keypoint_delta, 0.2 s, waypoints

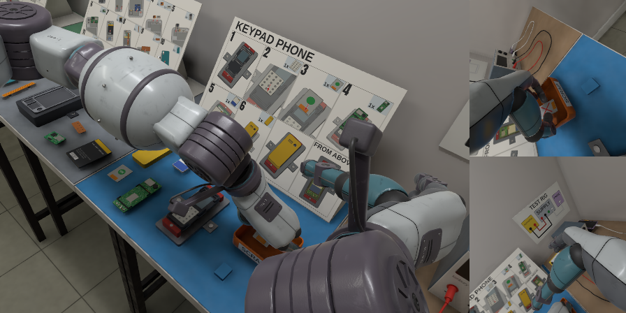R 191 293 289, -2 46 89, 99 11 -3, 119, tips 21 -14 152, 30 130 154, 6 130 155. L 117 561 395, 14 88 46, -81 -16 57, 15, tips 24 -34 134, 26 -82 135, 9 -55 79. Camera 586, 6 68 73, 100 -9 0

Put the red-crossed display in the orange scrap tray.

R500500500 L500502499504500499496498504t500501500i500499500m500501501
